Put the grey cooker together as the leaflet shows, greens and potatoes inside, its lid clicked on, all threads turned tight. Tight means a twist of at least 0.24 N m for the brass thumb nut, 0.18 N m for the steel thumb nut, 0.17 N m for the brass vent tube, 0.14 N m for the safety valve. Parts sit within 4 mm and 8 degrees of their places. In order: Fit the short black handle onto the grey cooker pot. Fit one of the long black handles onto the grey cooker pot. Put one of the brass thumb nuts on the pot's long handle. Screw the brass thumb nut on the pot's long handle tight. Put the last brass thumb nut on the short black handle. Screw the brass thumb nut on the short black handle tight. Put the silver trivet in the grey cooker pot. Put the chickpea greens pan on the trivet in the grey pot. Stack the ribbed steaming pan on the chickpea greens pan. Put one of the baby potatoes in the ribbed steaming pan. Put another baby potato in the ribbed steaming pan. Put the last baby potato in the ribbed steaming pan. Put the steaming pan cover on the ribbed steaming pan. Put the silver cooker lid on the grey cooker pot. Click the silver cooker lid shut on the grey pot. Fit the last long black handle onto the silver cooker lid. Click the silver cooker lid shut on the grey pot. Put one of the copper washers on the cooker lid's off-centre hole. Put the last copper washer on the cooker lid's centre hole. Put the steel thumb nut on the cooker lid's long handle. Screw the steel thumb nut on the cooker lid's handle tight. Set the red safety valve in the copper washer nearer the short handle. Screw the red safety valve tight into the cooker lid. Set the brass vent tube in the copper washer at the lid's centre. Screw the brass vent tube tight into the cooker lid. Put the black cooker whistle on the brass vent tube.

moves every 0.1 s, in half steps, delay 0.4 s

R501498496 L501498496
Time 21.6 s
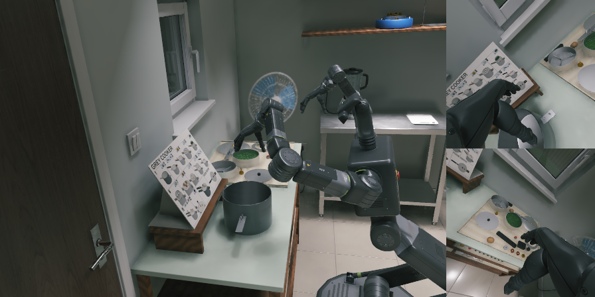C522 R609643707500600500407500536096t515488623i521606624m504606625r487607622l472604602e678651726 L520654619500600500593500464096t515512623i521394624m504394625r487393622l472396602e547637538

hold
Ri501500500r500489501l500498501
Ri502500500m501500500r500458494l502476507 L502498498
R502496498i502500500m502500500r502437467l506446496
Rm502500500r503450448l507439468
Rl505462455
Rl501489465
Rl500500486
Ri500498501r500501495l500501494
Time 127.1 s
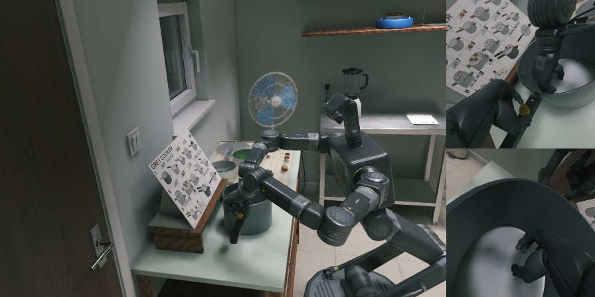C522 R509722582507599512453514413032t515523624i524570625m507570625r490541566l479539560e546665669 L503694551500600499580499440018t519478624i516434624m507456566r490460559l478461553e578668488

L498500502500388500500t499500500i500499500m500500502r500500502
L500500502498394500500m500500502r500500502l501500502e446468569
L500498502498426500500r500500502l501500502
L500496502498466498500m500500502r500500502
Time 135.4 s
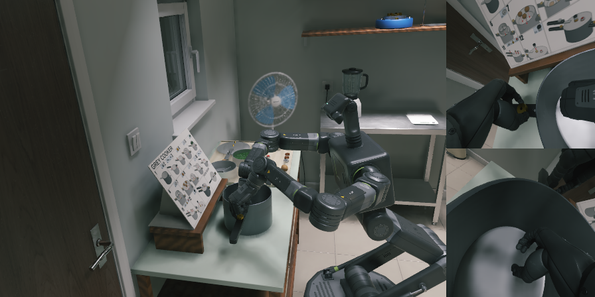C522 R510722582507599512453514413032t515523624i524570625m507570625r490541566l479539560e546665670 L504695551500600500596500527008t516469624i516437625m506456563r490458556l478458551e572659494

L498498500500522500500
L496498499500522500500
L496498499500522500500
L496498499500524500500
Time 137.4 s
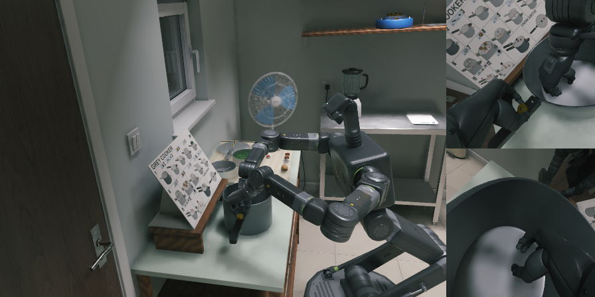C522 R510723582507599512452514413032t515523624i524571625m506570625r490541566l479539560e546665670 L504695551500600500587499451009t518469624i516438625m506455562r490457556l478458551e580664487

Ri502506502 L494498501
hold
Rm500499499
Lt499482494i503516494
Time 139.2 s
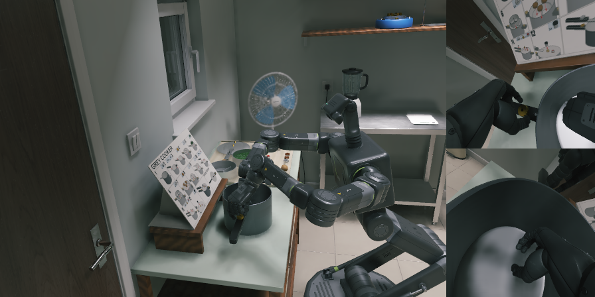C522 R509722582507599512453514413032t515523624i524570625m506570625r490541566l479539560e546665670 L503694550500600501584499554020t515478624i515430625m506456571r490459562l478460556e570657497

Lr500501501
Lr500501501
Ri501507502 Ll500501501
hold
hold
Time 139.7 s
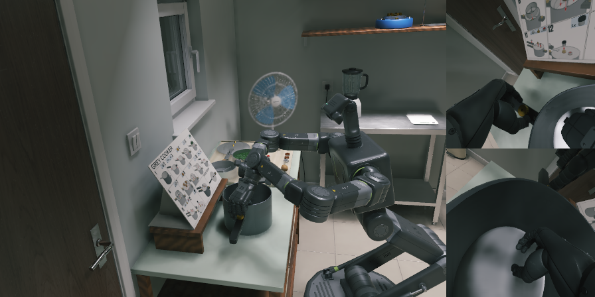C522 R509722582507599512453514413032t515523624i524570625m506570625r490541566l479539560e546665669 L503694550499600500574500567019t515477624i515429625m506457574r490459566l479460559e566656502

L502500502t500496500i500503500
L503502505
Ri501508502 Lt500496500
Lt499497500i499503500
Lt499497500
Lt500496500i500503500
Lt500501500i500504500
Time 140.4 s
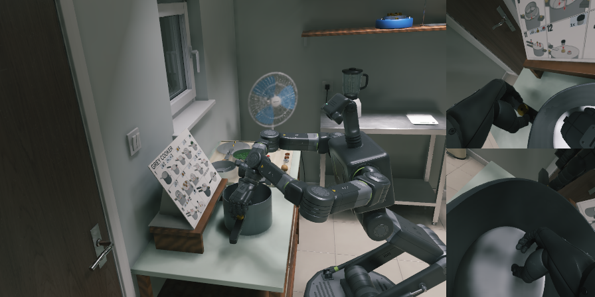C522 R510722582507599512453514413032t515523624i524570625m506570625r490541566l479539560e546665670 L504695551500600500574500567015t516474624i516431625m506457574r490460566l478461560e566656502

hold
Lt501493499i501505499
Ri502508502 Lt502479494i503517494m500500497r500500497l501499498
Lt503468488i505528488
Lt504466485i506531485m500500497r500500497l501500497
L500498500500506500500i505531485m500500497r500500497l500500497
L500498500498512500500t504467485m500500497r500500497
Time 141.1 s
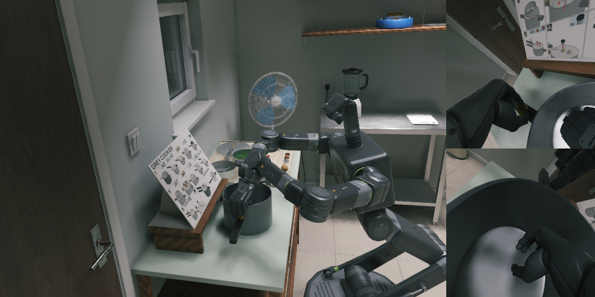C522 R510722582507599512453514413032t515523624i523570625m506570625r490541566l479539560e546665670 L504695551500600500574500567010t515471624i515436625m507457574r490460566l478461560e566656502

L500498498498520500500m500500497r500500497l500500498
L500498498500526500500m500500497r500500497l501499498
L500498498500528500500e519500476
Ri501507502 L500498498500528500500m500500497r500499497l500499498
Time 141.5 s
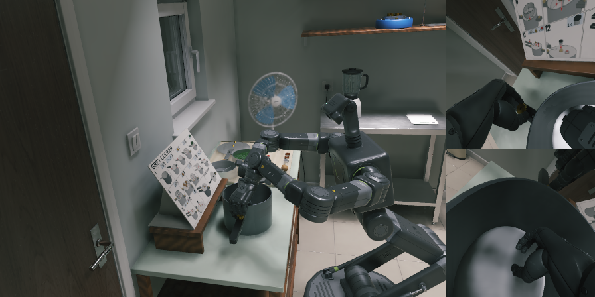C522 R509722582507599512453514413032t515523624i524570625m506570625r490541566l479539560e546665670 L504695551500600500576500565007t516469624i516437625m507457570r490460562l479461556e566656502

L498498498500528500500
L498498498500526500500
L498498498500524500500t500468486m500499498r499499499l500499499
L498498498500524500500
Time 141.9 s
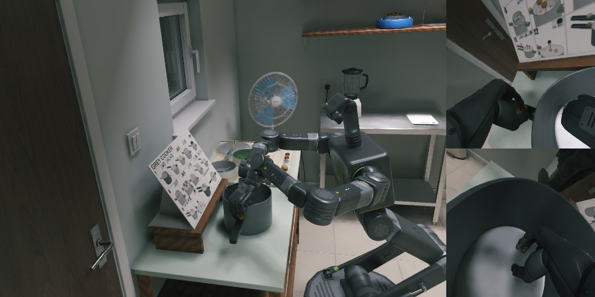C522 R509722582507599512453514413032t515523624i524571625m506570625r490541566l479539560e546665670 L504695551500600500586500551007t518468624i516437625m507457566r490460559l479460553e569657499

L498498498500524500500
L498498498500522500500i505530486m500499499r500498499l500500499
L498498498500522500500
L498498498500522500500
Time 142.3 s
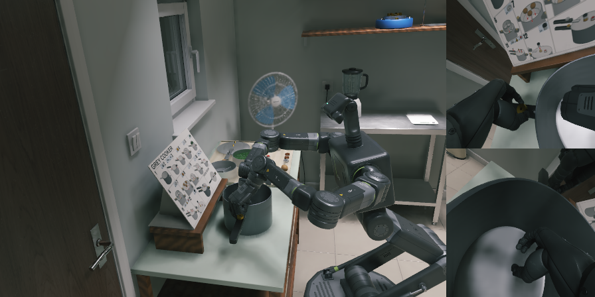C522 R510722582507599512453514413032t515523624i524571625m506570625r490541566l479539560e546665669 L504695551500600500594500535007t519468624i516438624m507456564r490459557l478459552e571658496

L498498498500522500500
L498498498500522500500t498467485
L498498498500522502500
L496498497500522502500
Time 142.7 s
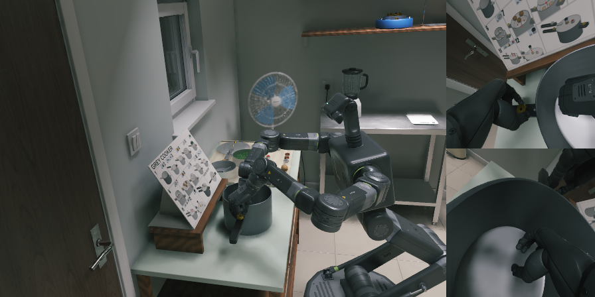C522 R510722582507599512453514413032t515523624i524571625m506570625r490541566l479539560e546665669 L504695551500600500598500519007t519468624i516438624m507455562r490457556l478458551e574659493

L496498497500522500500e512500489
L496498497500522500500
L497498495500522500500
L496498497500522500500
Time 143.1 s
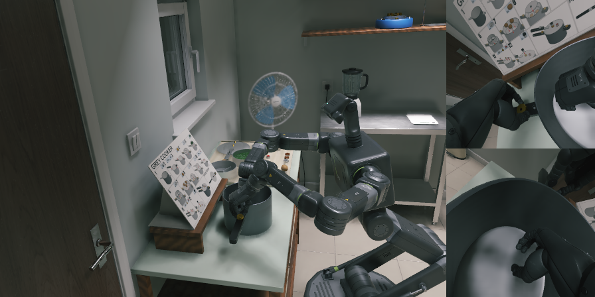C522 R510722582507599512453514413032t515523624i524571625m506570625r490541566l479539560e546665669 L504695551500600500600500504007t519468624i515438624m507455562r490457556l478458551e576661491

Ri501506502 L496498497500522500500t497467485
L496498497500522502500
L494498497500522502500
L494498497500522500500
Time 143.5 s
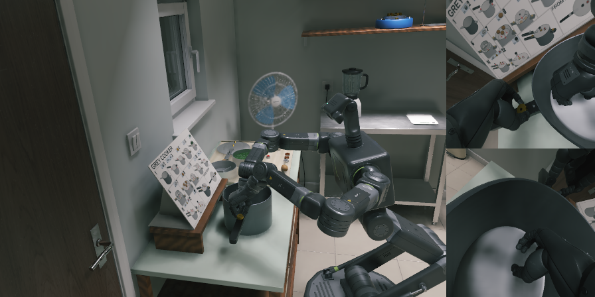C522 R510722582507599512453514413032t515523624i524571625m506570625r490541566l479539560e546665669 L504695551500600500599500488007t519468624i515438624m507455562r490457556l478458551e578661489

L494498497500524500500
L494498497500524500500
L494498497500522502500t496467485
Ri502506501 L494498497500520502500
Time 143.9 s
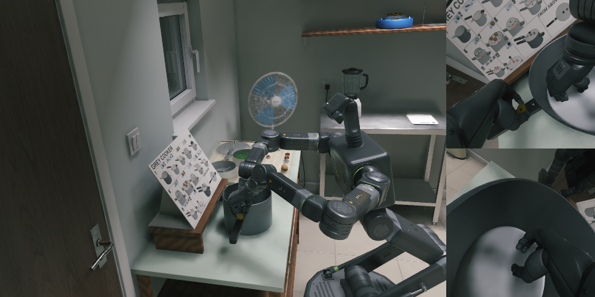C522 R510722582507599512453514413032t515523624i523571626m506570625r490541566l479539560e546665669 L504695551500600500596500473007t519469624i515438624m507455562r490457556l478458551e579662488

L494498497500514502500
Lt495467485
L494498497500502500500
hold
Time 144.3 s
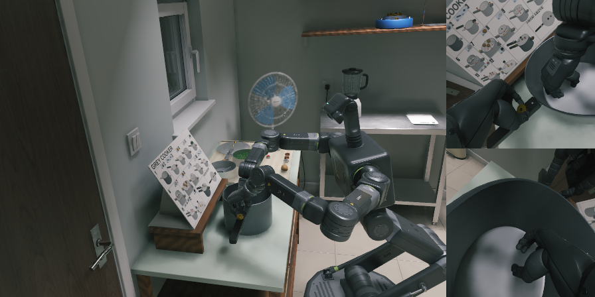C522 R510722582507599512453514413032t515523624i523571626m506570625r490541566l479539560e546665669 L504695551500600500591500459007t519469624i515438624m507455562r490457556l478458551e580664487

hold
Ri501505502 L490498497500502502500t496483494i503516494
L488496496500500502500t500499500i500500501
L490496497500484500500t500501500i500499500
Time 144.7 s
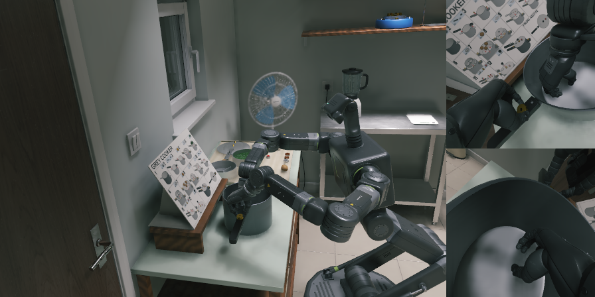C522 R510722582507599512452514413032t515523624i524571625m506570625r490541566l479539560e546665669 L504695551500600500589500454007t519469624i515438624m507455562r490457556l478458551e580664487

L492496497500462500500i500498500e497484504
L496498499498434500500t498499499i500497499e490476511
L498498502498412500500t498500499i500497500
L498498502500400500500t496504499i500494500m500501504r500502503l500501503
L498498502500398502500t495504499i499496501m500502507r500503504e455472550
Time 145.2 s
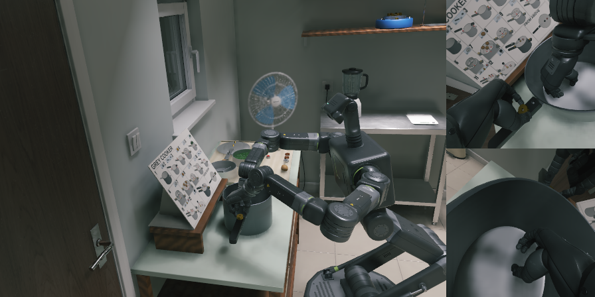C522 R510722582507599512452514413032t515523624i524571625m506570625r490541566l479539560e546665669 L503694551500600501591500458012t522472625i516438625m507455562r490457556l478458551e579664487

L500498502498400502500t494503500i499497501m500501508r500502506l501502506
L500498502498408500500t497500500m500500507r500501503
L500498502498440500500i500499500r500500502l500500503
Lr500500502l500500502
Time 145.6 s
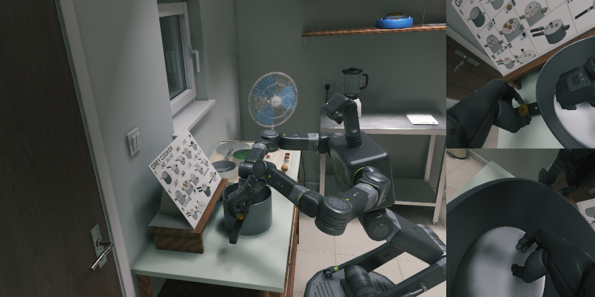C522 R509723582507599512453514413032t515523624i524570625m506570625r490541566l479539560e546665669 L503694550501600501599499512016t519476624i516434624m507455563r490457557l478459551e575660491

Lm499500502
Lr500500502
Lr500500502l501500501
Lr500500502
